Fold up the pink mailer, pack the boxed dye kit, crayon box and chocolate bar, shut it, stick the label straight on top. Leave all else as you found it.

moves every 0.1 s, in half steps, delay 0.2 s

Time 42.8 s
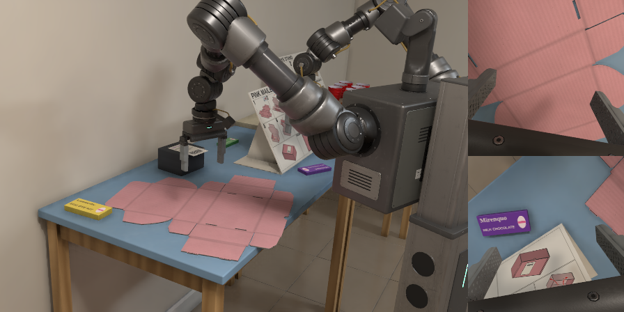C519 R561616657500600500422500437110e618513660 L484624583500600500422500438110e491521530

hold
R500496500 L500496500
R500490500e500490500 L500490500e500490500
R500480500e500478500 L500480500e498478501
R502470499e498468501 L502470499e498468501
R502460499e500462500 L502460499e500462500
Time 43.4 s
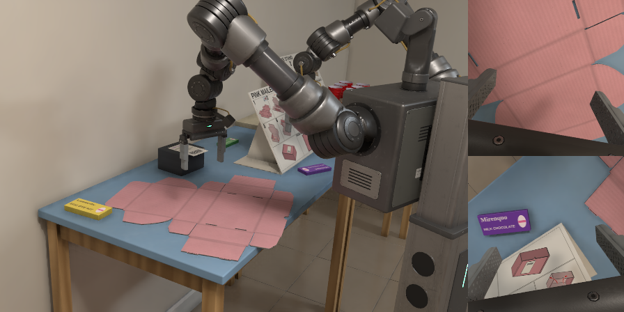C519 R560614657500600500422500437110e618512660 L484623583500600500422500438110e492520530

R500452500e504456498 L500450500e504456498
R500446500e505454498 L500446500e505454498
R500452500e504456498 L500452500e504456498
R500458500e500460500 L500460500e500460500
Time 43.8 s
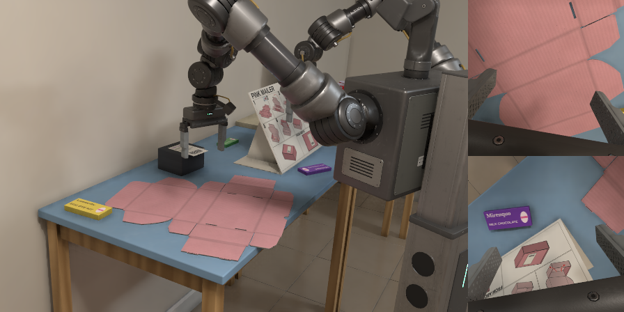C519 R561605657500600500422500437110e619504660 L484613583500600500422500438110e492512530

R500460500e500460500 L500460500e500460500
R500462500e498460501 L500462500e498460501
R500460500e498458501 L500458500e498458501
R500456500e500456500 L502456499e500456500
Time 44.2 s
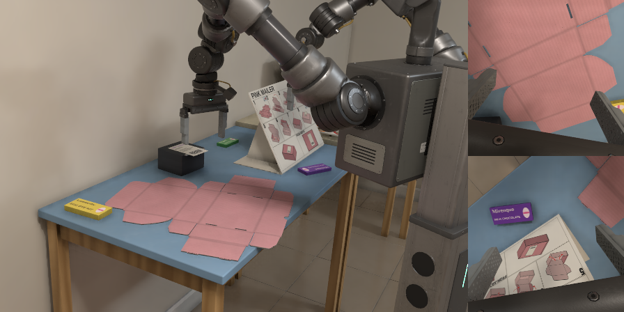C519 R560596657500600500422500437110e619495660 L484604583500600500422500438110e492503529

R500456500e502456499 L503456501e500456500
R500458500e500456500 L501458502e501458502
R502458499e500458500 L500458500e500458500
R502460499e500460500 L500460500e500460500
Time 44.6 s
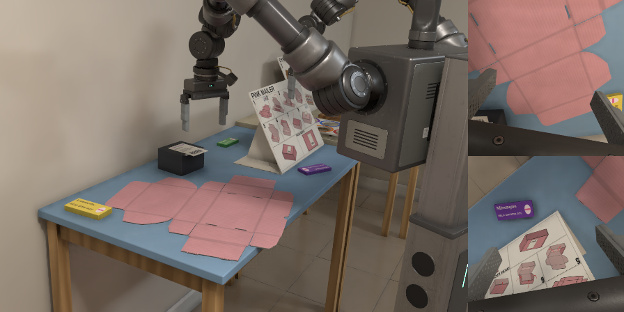C519 R560587657500600500422500437110e619486660 L484595583500600500422500438110e492493529

R500458500e500460500 L500458500e500460500
R500458500e500460500 L500458500e500458500
R500458500e500458500 L500458500e500458500
R501460502e500458500 L500460500e498460501
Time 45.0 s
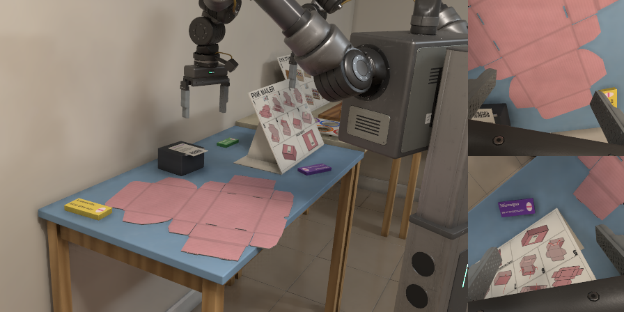C519 R561578657500600500422500437110e619477660 L484586583500600500422500438110e492485530

R501460502e500458500 L500460500e500460500
R500460500e500460500 L500460500e500460500
R500460500e500460500 L502458499e500458500
R502460499e498460501 L502460499e498458501
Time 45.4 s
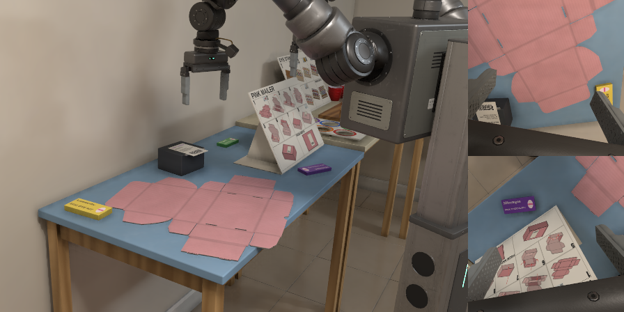C519 R561569657500600500422500437110e619468660 L484578583500600500422500438110e492476530

R502464499e497460503 L500464500e496460502
R500470500e495464504 L500470500e493464505
R500478500e496474502 L500478500e495474504
hold
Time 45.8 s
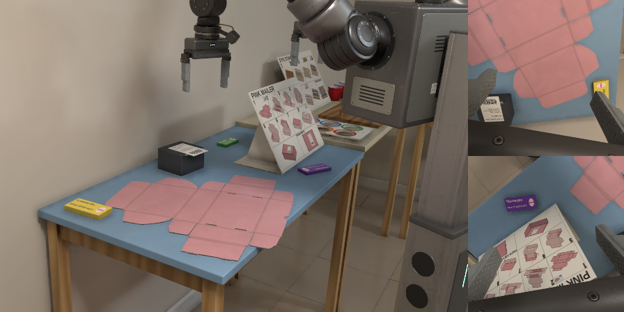C519 R561561657500600500422500437110e619459660 L484569583500600500422500438110e492467530

hold
R500498500
hold
hold
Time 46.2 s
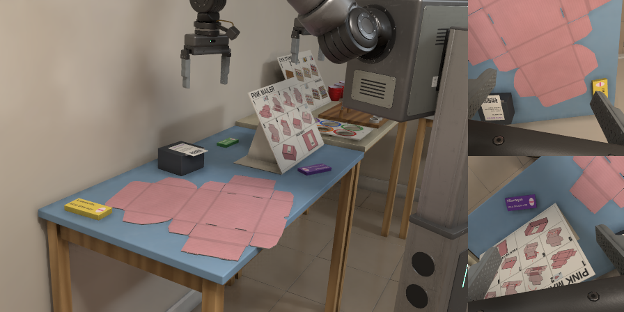C519 R561559657500600500422500437110e618456660 L484568583500600500422500438110e491464530

hold
B500500504
B501500514
B502500527
L498500496 B502500538
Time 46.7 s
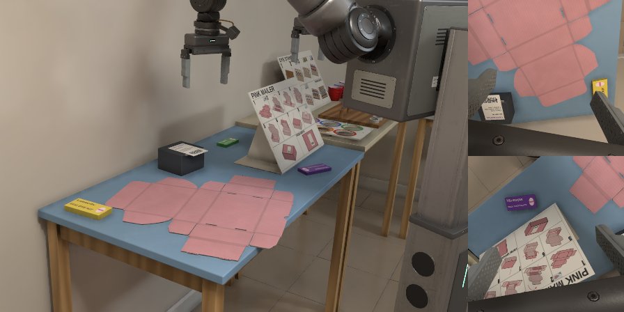C519 R560559657500600500422500437110e618456660 L484568583500600500422500437110e492464530

R496500495 B502500549
B503500559
L500498496 B504500567
B504500571
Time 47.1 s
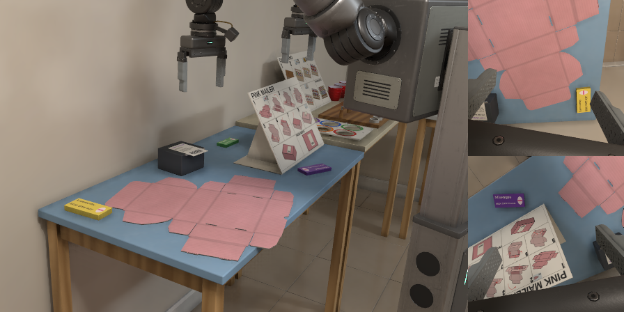C519 R550559650500600500429500429110e607456660 L482568568500600500429500429110e495464516

B504500575
B505500577
B505500575
B504500573
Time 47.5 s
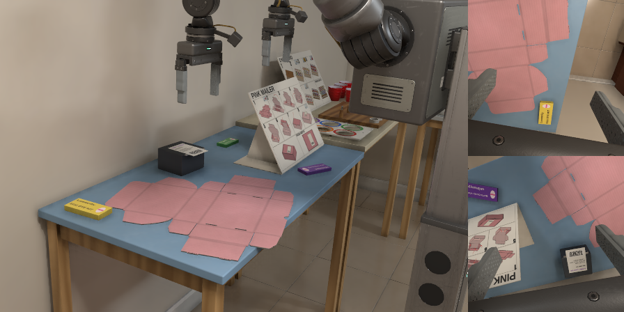C519 R531559633500600500446500416110e585456655 L483567539500600500446500416110e507464490

B503500568
R502498499 B503500559
R503498501 B503500550
B503500541
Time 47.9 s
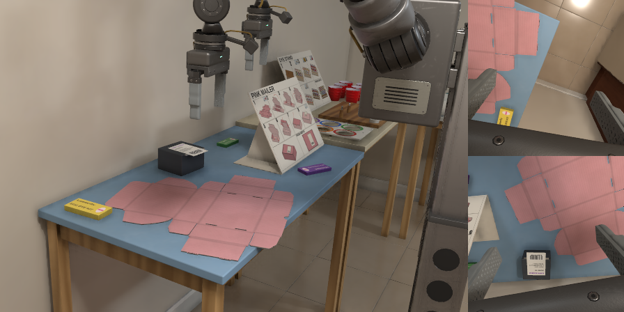C519 R517559612500600500466500406110e564456645 L490568509500600500466500406110e524464468

R500500504 L500500504 B502500529
R500500504 B501500517
L498498505
R502500504 L500498504
